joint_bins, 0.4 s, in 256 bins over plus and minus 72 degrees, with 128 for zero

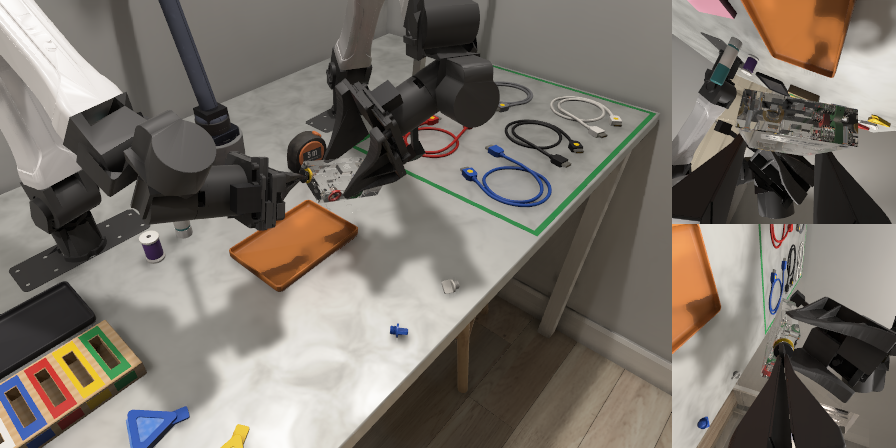R joints 10 -9 141 -8 30 42, 322 -90 145, 26 92 -28, -23 34 91, 3. L joints 30 29 79 61 27 -62, 349 -24 128, -38 -81 -45, 92 -29 -25, 60. Camera 738 -427 513, -54 54 -64, 72 69 -2

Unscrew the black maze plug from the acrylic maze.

136 114 128 136 134 45 0 128 128 128 128 128 128 168
